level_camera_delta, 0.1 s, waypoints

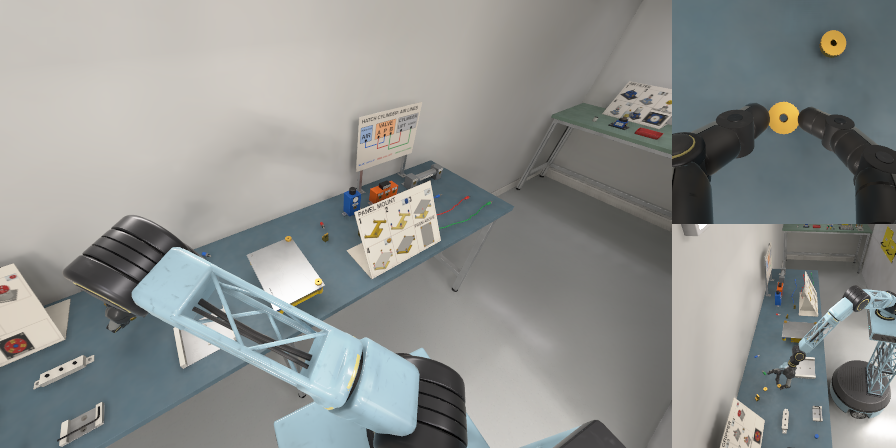R -717 864 469, -46 87 18, 36 0 93, 23, tips 0 -24 176, 30 111 167, 0 22 178, -30 110 168. Base. Camera 929, 0 68 74, 100 0 0

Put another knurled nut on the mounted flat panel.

R519478512500500500487t500504499i500500500m500494498r500500500 B500500500
